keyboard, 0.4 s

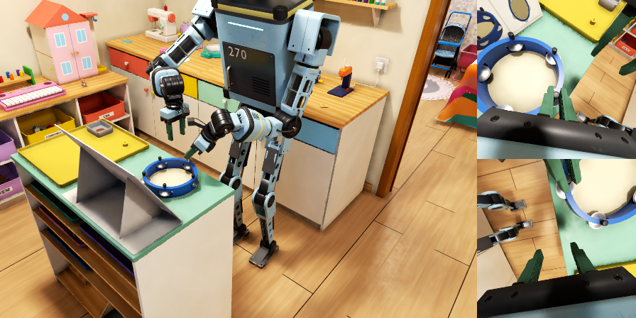R -229 724 1303, 0 100 -1, -63 0 -78, 54. L -171 753 1198, -63 76 15, 24 1 97, 11. Base. Camera 1608, 1 54 84, 100 -3 0

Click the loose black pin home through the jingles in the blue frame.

L> f15 x11
